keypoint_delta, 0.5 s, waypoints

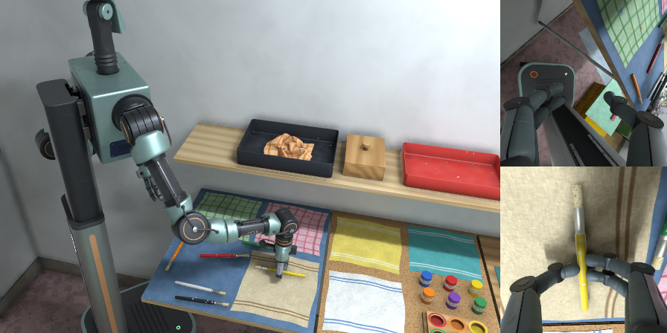R 134 1189 1083, 0 100 0, 23 0 97, 6, tips 0 -13 129, 12 10 130, -12 10 130. L -351 1141 1436, 39 83 -40, 42 -55 -72, 59, tips 0 39 146, 12 -38 146, -12 -38 146. Base. Camera 1975, 1 56 83, 100 -2 0

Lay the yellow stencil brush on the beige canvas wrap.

R500504500499500496501500504t500499500i500501500m500501500 L500500500502498497498503503t500500500i500500500m500500500 B500500500
